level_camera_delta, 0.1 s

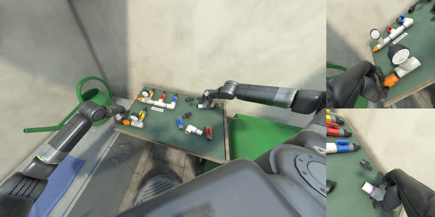R 286 533 502, 0 100 0, -14 0 99, 33, tips 15 14 124, 15 80 126, 6 43 74, -10 40 66, -21 39 59. L -244 538 372, -1 100 0, -28 0 -96, 24, tips 15 -20 124, 15 -74 126, 6 -43 74, -10 -40 66, -21 -39 60. Base. Head -20 49. Camera 599, 0 76 65, 100 0 0

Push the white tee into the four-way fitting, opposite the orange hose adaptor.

R499518500500500500501t500501500i500499500m500500500r500500500l500500500 L502517499500500500501t500500500i500500500m500499500r500500499l501500500 B500500500
